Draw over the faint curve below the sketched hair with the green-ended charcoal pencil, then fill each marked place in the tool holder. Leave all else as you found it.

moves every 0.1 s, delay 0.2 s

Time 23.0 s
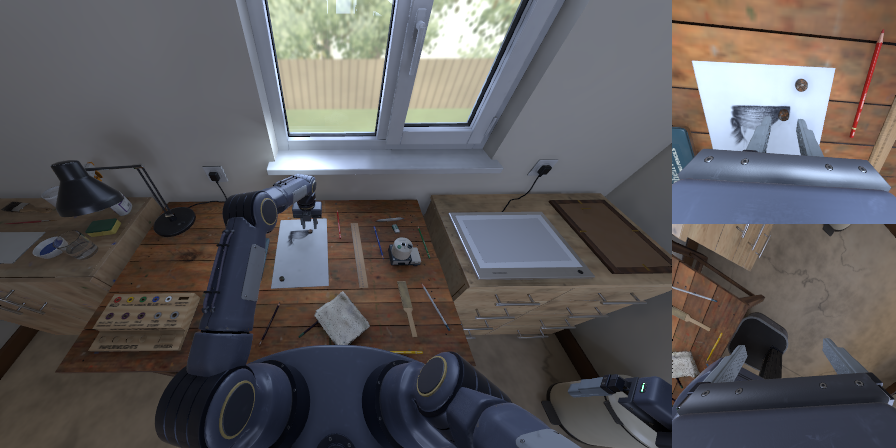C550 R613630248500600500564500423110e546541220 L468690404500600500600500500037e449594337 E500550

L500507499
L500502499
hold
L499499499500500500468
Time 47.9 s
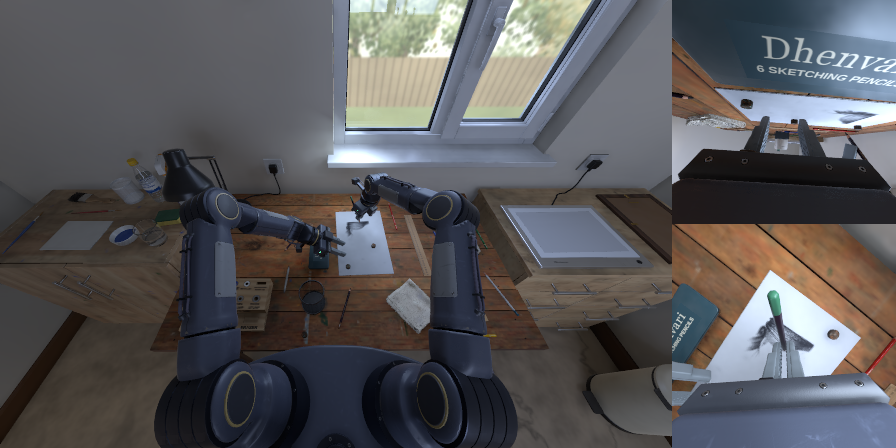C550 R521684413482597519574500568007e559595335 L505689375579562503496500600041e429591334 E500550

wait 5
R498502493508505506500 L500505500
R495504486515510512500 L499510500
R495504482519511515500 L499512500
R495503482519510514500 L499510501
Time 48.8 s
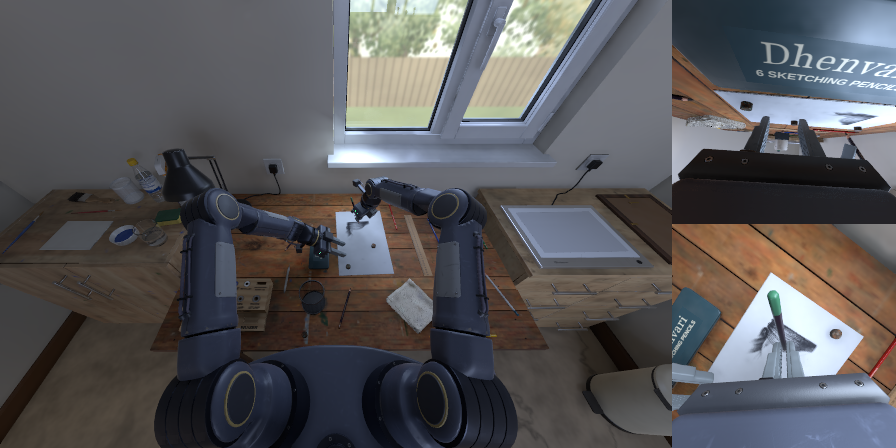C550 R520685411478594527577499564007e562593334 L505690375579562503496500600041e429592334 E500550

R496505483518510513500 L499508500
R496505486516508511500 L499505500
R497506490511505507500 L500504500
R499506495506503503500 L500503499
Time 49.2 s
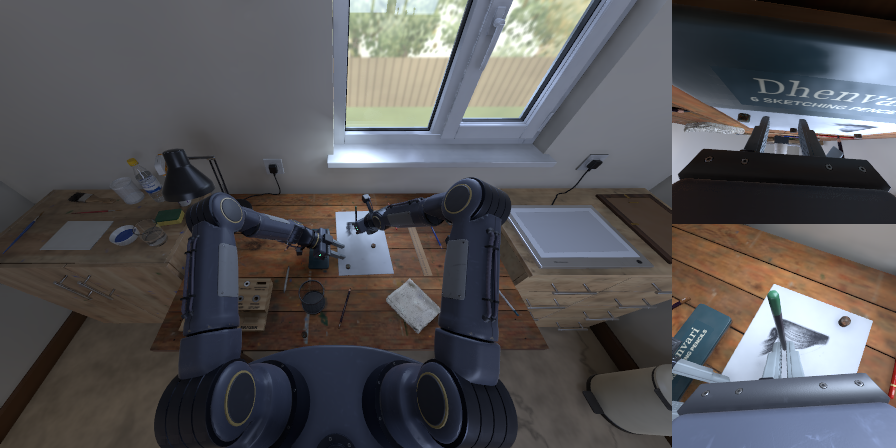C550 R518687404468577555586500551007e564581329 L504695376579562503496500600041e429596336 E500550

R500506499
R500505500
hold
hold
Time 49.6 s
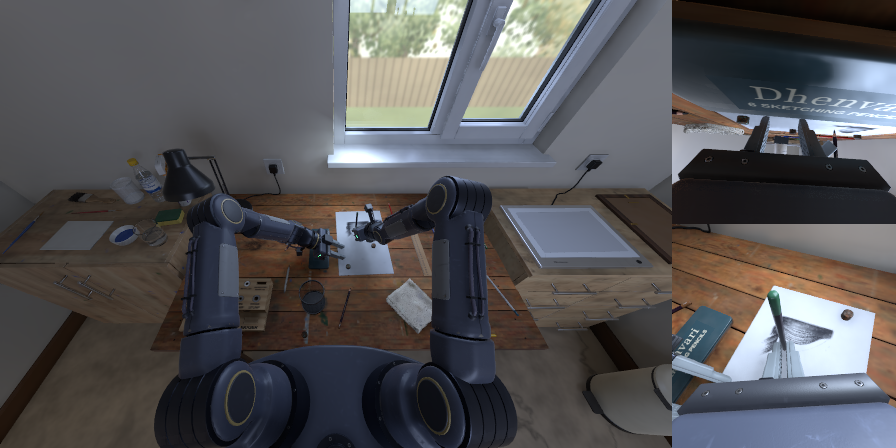C550 R518690402467571562588500548007e555580330 L504695376579561503496500600041e429597336 E500550

hold
R500500499
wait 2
R502501499500499500500
R504501500500497500500
R505502501499494500500
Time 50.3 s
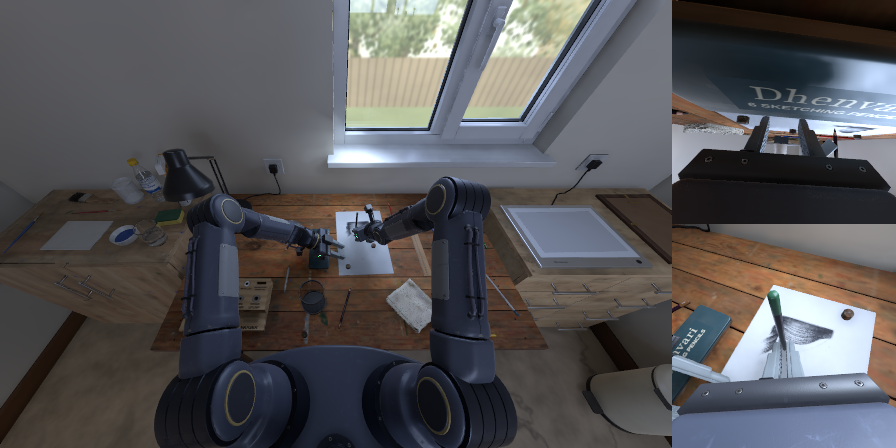C550 R518690402466571562588500548007e555581331 L504695376579561503496500600041e429597336 E500550

R506502501499493500500
R507502500500492500500
R507502500500491500500
R506504500499491499500
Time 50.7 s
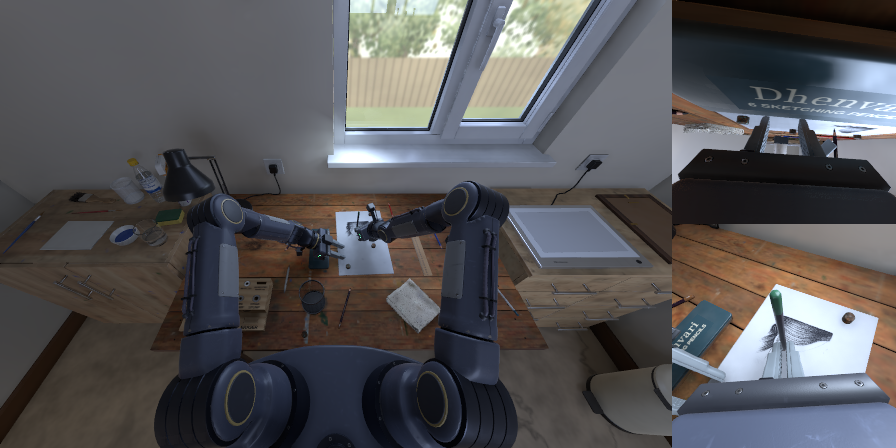C550 R519690403461571559583500555007e565584330 L504695377579561503496500600041e429597336 E500550

R509503502500491499500e556549487 L500502499
R511503504500492499500e552558484
R513501505500492499500e539555484
R511501505500492499500e523544488
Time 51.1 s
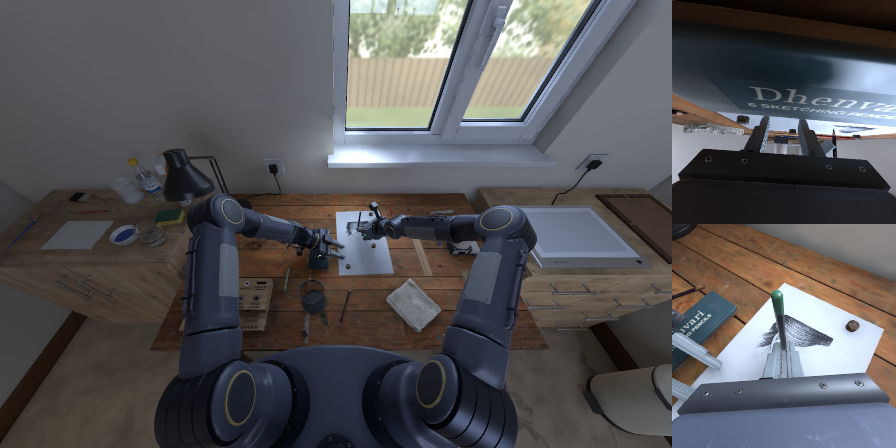C550 R521690404453571553575501567007e587598327 L504695377579561503496500600041e429597336 E500550

R509501504500491499500e514537490
R507501504500491499500
R506501503500491500500
R506501504501491500500
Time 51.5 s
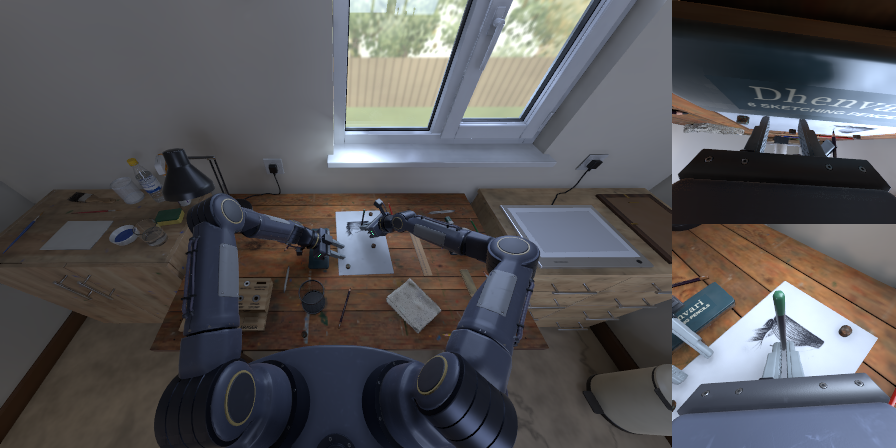C550 R525690406447571546566500575007e599617321 L504695377579561503496500600041e429597336 E500550

R506501504501492500500
R506501504500492499500
R506501504500492499500
R506501504500492499500
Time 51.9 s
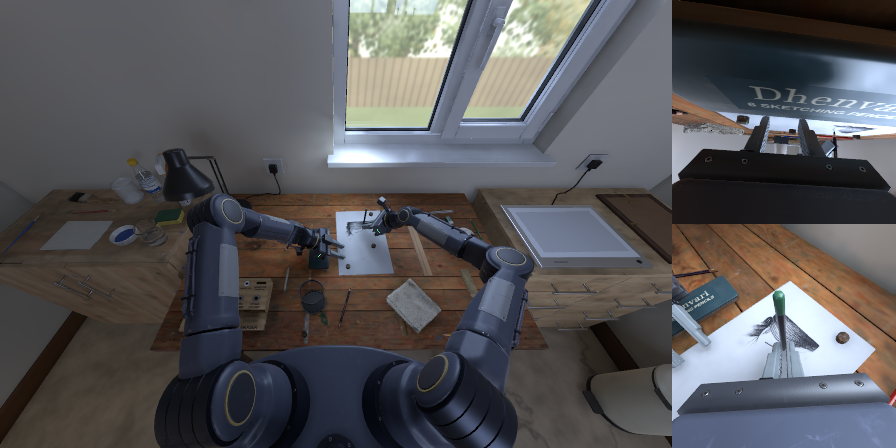C550 R527690407441570539555500583007e600627319 L504695377579561503496500600041e429597336 E500550

R505501504500493499500
R505501505500494499500
R505501505500494499500
R505501505500494500500
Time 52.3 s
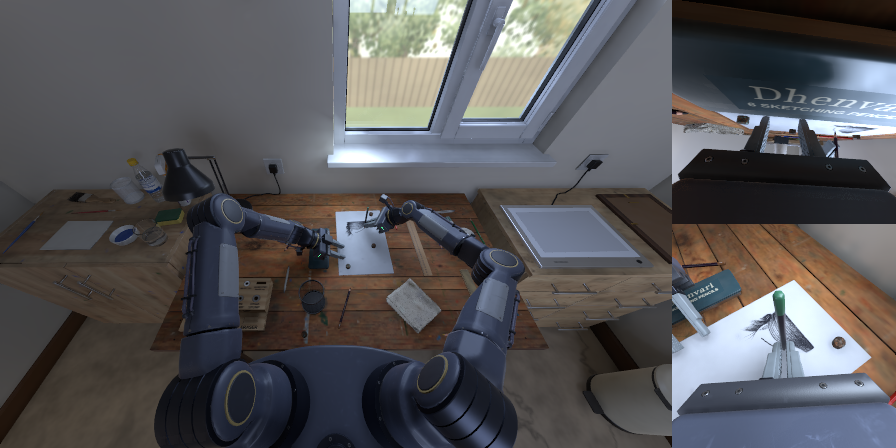C550 R529690409437571532545500589007e598631320 L504695377579561503496500600041e429597336 E500550

R504501505501494500500
R505501505501495499500
R505501505500495499500
R504501505500495499500
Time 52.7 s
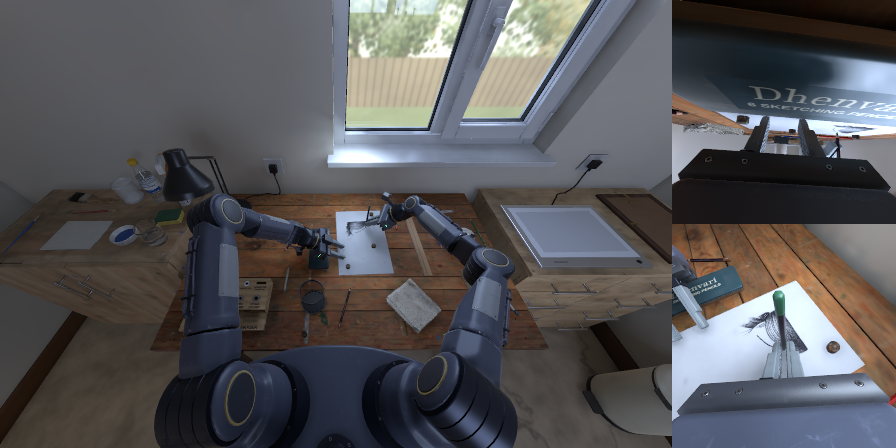C550 R531690411434570526537500593007e594633323 L504695377579561503496500600041e429597336 E500550

R504501505500495499500
R504501505500496499500
R504501505500496499500
R504501505
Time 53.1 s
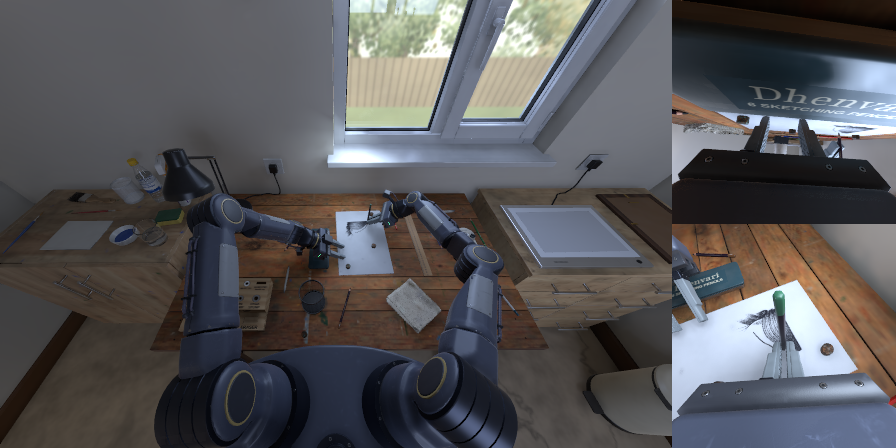C550 R532690414432571521530500595007e589634326 L504695377579561503496500600041e429597336 E500550

R503501505501498500500
hold
R501500501500500499500
R501496500
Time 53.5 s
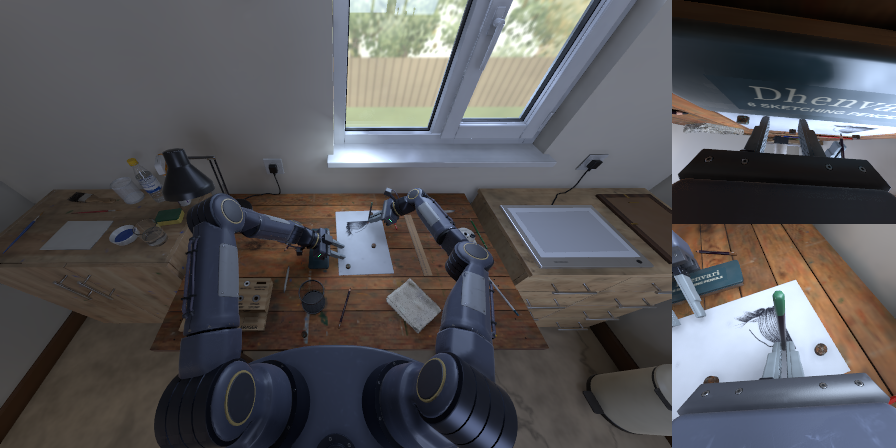C550 R533690416431570518526500597007e584634328 L504695377579561503496500600041e429597336 E500550

R500491500500503498500
R496488498500507497500 L499498498
R492489496499512495500 L498493498
R489491494497517493500e516480493 L496485498
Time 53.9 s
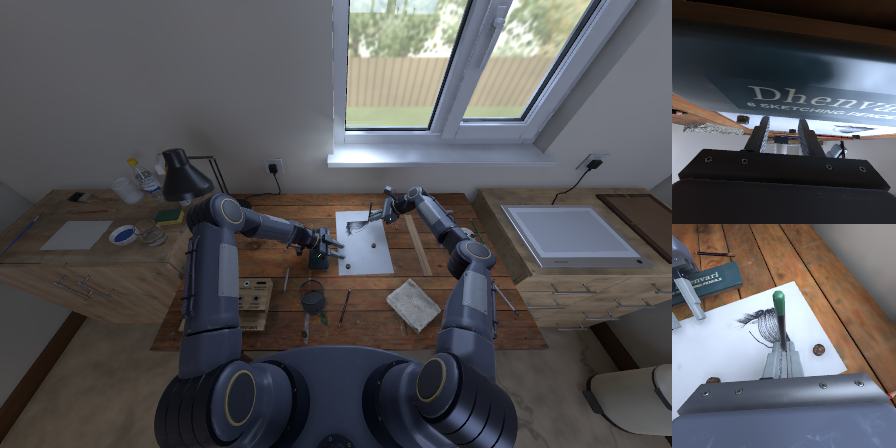C550 R533688416433572520529500596007e585633328 L504695376579561503496500600041e429597336 E500550

R487492493496520493500 L493480499
R486493492496521493500 L489478498
R486493492495521493500 L487476499
R487493492494520493500 L486474499
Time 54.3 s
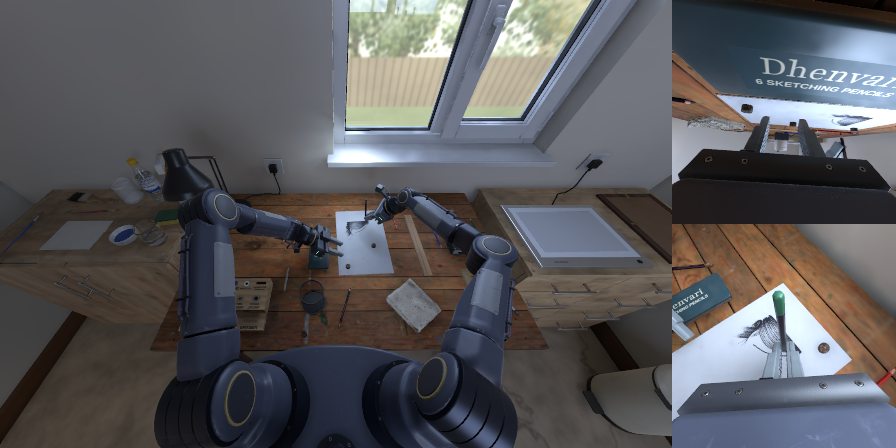C550 R529685414446578531549500587007e592623325 L502690376579562503496500600041e428592334 E500550

R489494493495517495500 L488475499
R493496495497512497500 L493485498
R497497497498507498500
R499498498498504499500
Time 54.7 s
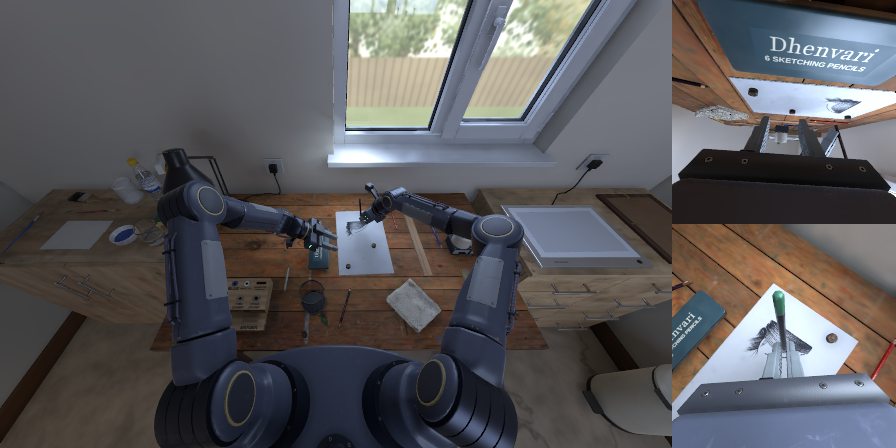C550 R524682411464585538573500568007e588607328 L497678376579562503496500600041e425583330 E500550

R499499498
hold
hold
hold
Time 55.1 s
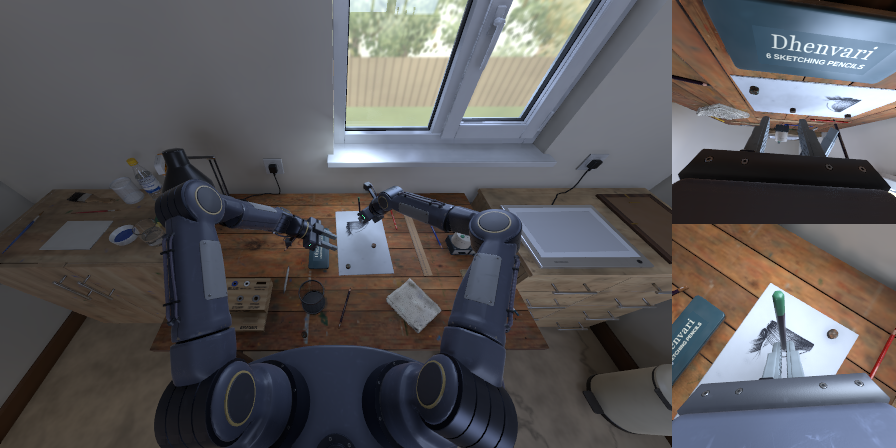C550 R523682410468587538577500564007e585603328 L496678376579562503496500600041e425582329 E500550

R498491474492493492500e497488499 L485490481500506501500
R496482448485486484500e493474498 L470480463500512503500
R495477437483483481500e488469498 L463475454500514503500
R498481437482483479500e483472499 L463476453500515503500
R503487442483483478500e479478502 L463477454500516504500
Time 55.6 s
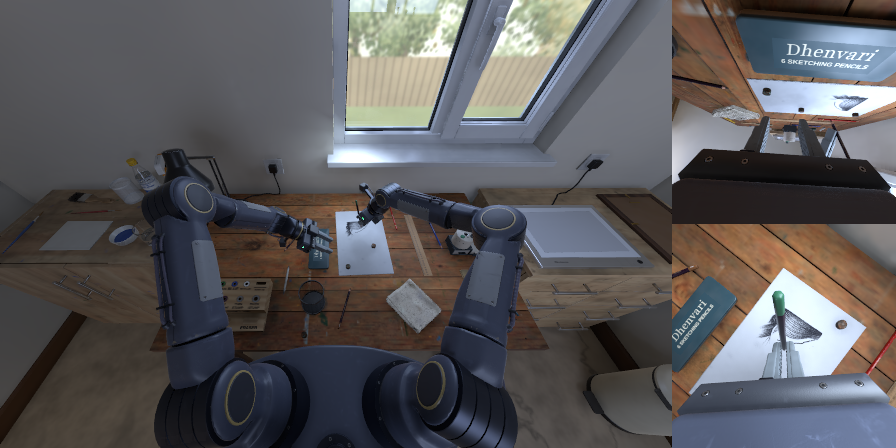C550 R522679400474593526570499571007e584598327 L490674368577563497505500600041e422577325 E500550

R507492447485482477500e476482504 L464476455500516504500
R510498450486482476500e475487505 L464476454501515504500
R512501452488482475500e473491506 L463477454501515504500
R515504456490483474500e472495507 L463479455501513505500
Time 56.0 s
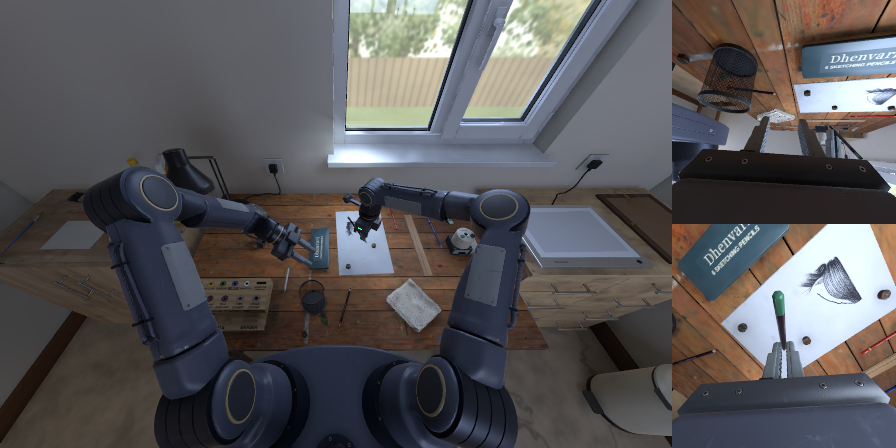C550 R523673376502600500549499587007e577587327 L475664350571567481526500596041e417564314 E500550

R518508460492482474500 L462481455502511506500
R522516467494482474500 L462482456503508507500
R525524473495483474500 L461483455503507507500
R523529480497486479500 L461484456503506507500
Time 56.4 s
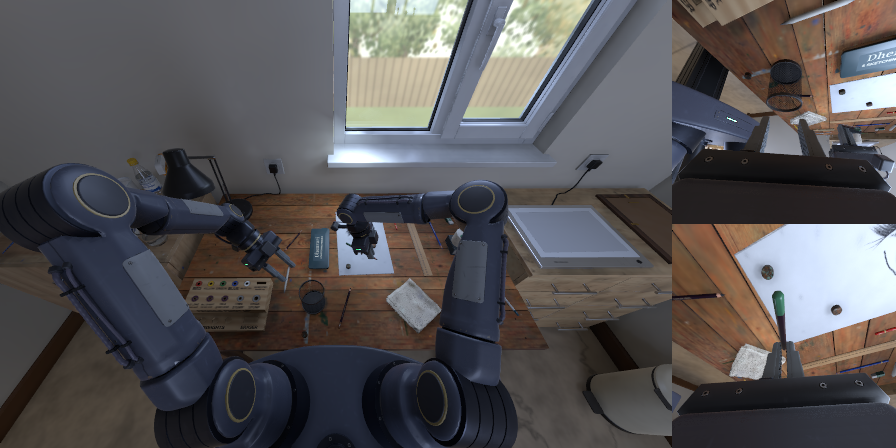C550 R529675357540591490525499597007e566583330 L459655331562573471544499590041e414552299 E500550

R518531486499489484500 L461484456503506508500
R511528492500493491500e485524509 L462484456504506508500
R504525496500497496500e492522507 L461483456504506508500
R502518498 L461483456504506508500
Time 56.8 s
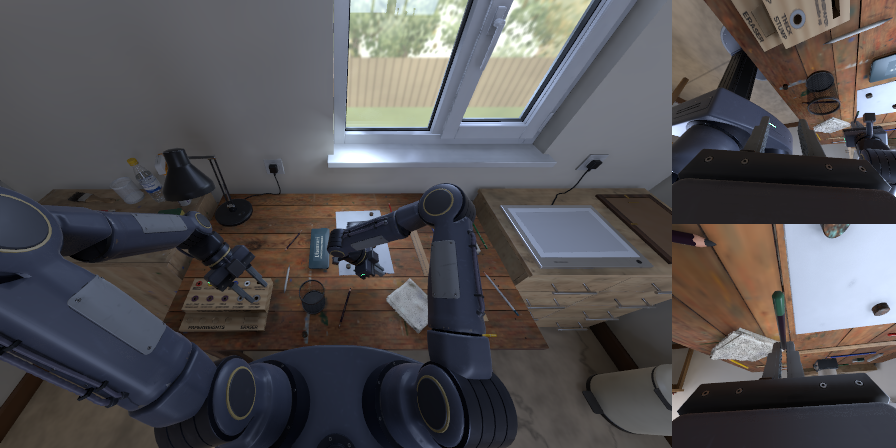C550 R539687348568573498503500600007e554590335 L442649313551581470551500586041e413542278 E500550

R500510500 L462483456504506508500
R500504500 L461483455505506507500
R500501499 L461484456505506507500
L460485456505505508500
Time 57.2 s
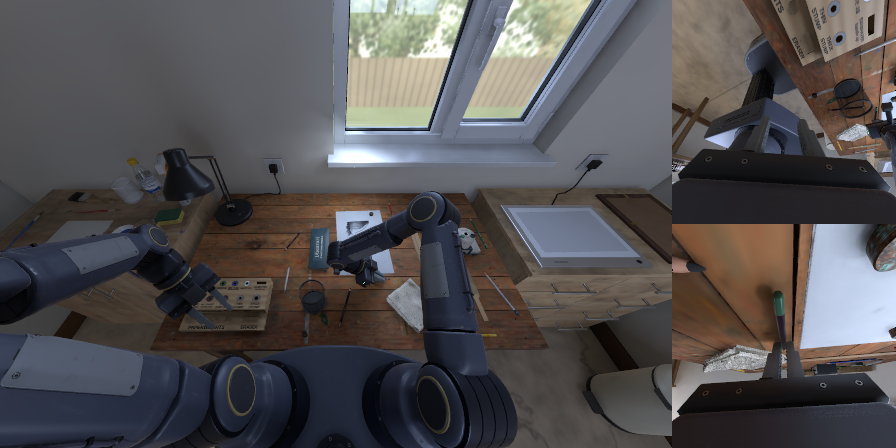C550 R540695347571570500500500600007e551597337 L425641295539588472558500581041e417538254 E500550

L461486457506504509500
L459488456507503511500
L459490457508502512500
L458491457509501512500
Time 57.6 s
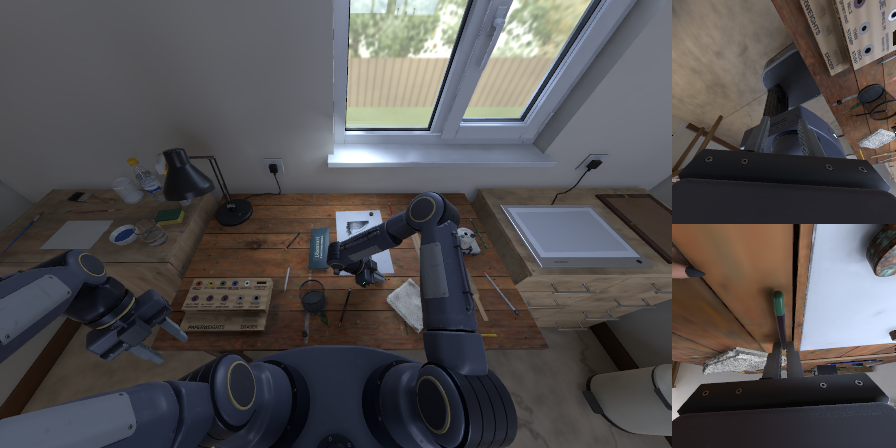C550 R539695348571570500500500600007e551597337 L408635277527594478564499577041e427538233 E500550

L458492457510500512500
L458492457510500512500
L460492460509500512500
L476495474505500508500
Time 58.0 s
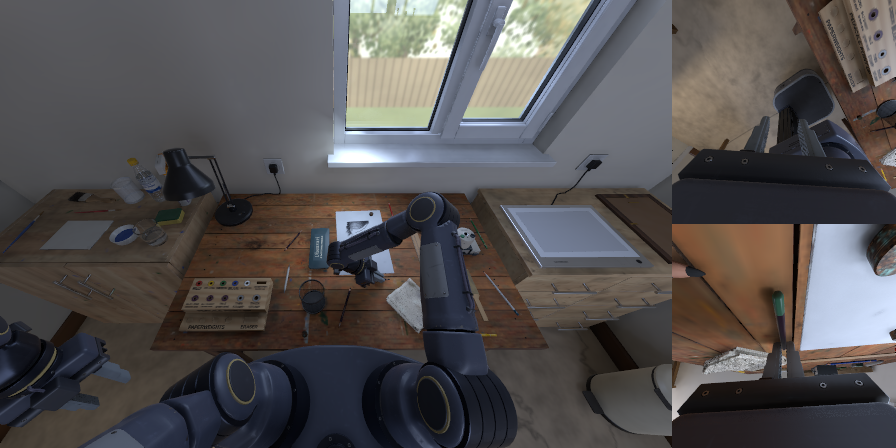C550 R539695348571570500500500600007e551597337 L390631259511599492565499576041e439542219 E500550

L492498490
hold
hold
R501499499500500500515
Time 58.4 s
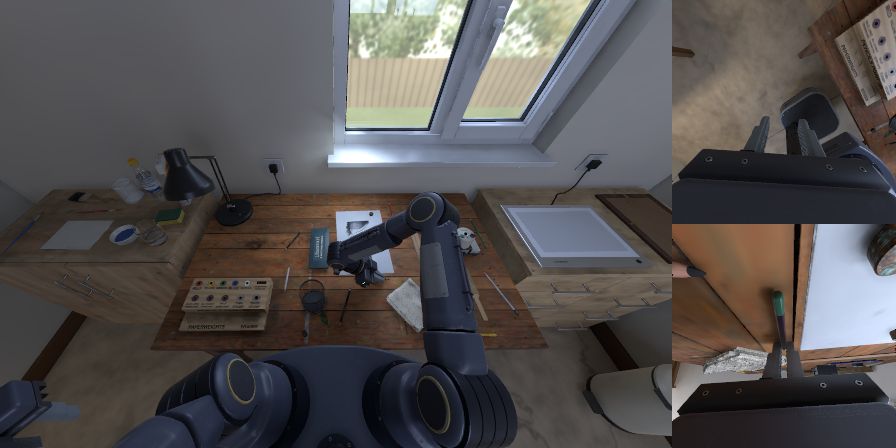C550 R539695348571570500500500600007e551597338 L379629248500600500565499576041e443545213 E500550

hold
hold
R500500500
hold
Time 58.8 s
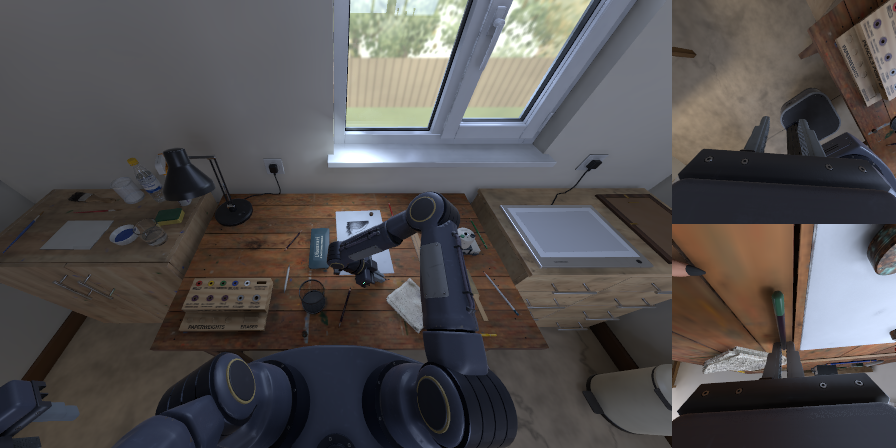C550 R540695348571570500500500600010e551597338 L379629248500600500565500576041e443545213 E500550

hold
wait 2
R505485499500502500500
R512470498500504500504
R526468498501509500500e528476490
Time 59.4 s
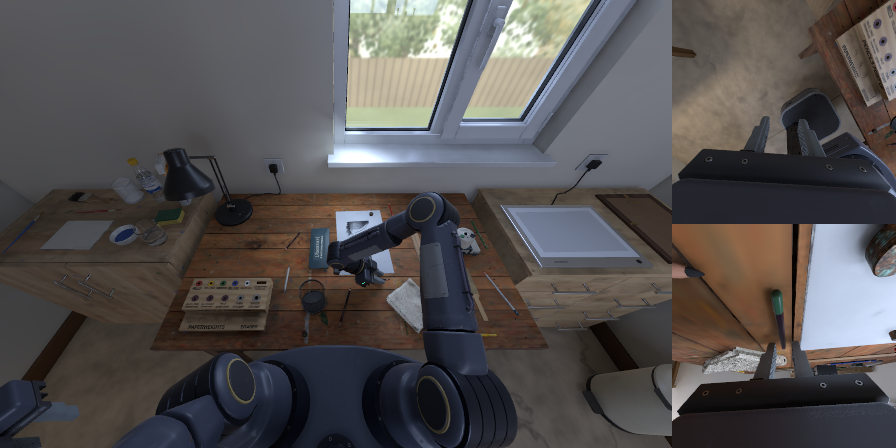C550 R539695348571570500500500600022e551598338 L379629248500600500565500576041e443545213 E500550

R540473497500514500508
R551477496500518500500
R555479496500520500504
R558479496500521500500e541483478
